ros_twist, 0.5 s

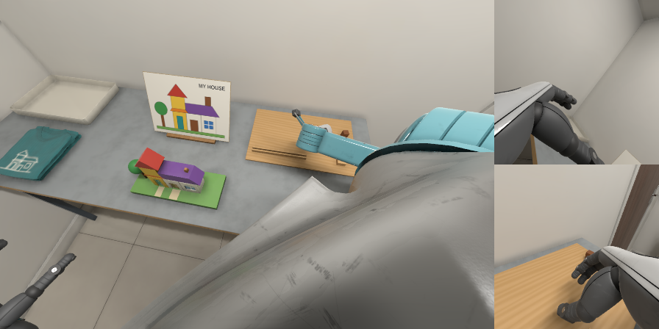R 328 -530 85, 51 -20 -84, -37 -93 0, 49, tips 16 15 124, 21 78 126, 4 78 125. L 366 232 277, 69 -73 -1, -71 -66 -25, 96, tips 15 12 123, 21 -106 124, 4 -106 125. Base. Head -38 58. Camera 99 -42 643, 42 -33 -85, -62 -79 0

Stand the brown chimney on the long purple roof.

right_twist: {linear: {x: -0.094, y: -0.210, z: -0.025}, angular: {x: -0.02, y: -0.05, z: -0.44}}
right_gripper: {position: 0.049}
right_thumb: {thumb_x: 0.000, thumb_y: 0.000, thumb_z: 0.000}
right_index: {index_x: 0.000, index_y: 0.000, index_z: 0.000}
right_middle: {middle_x: 0.000, middle_y: 0.000, middle_z: 0.000}
left_twist: {linear: {x: 0.000, y: 0.000, z: 0.000}, angular: {x: 0.00, y: 0.00, z: 0.00}}
left_gripper: {position: 0.096}
left_thumb: {thumb_x: 0.000, thumb_y: 0.000, thumb_z: 0.000}
left_index: {index_x: 0.000, index_y: 0.000, index_z: 0.000}
left_middle: {middle_x: 0.000, middle_y: 0.000, middle_z: 0.000}
cmd_vel: {linear: {x: 0.000, y: 0.000}, angular: {z: 0.000}}
head: {pan: 0.00, tilt: 0.00}
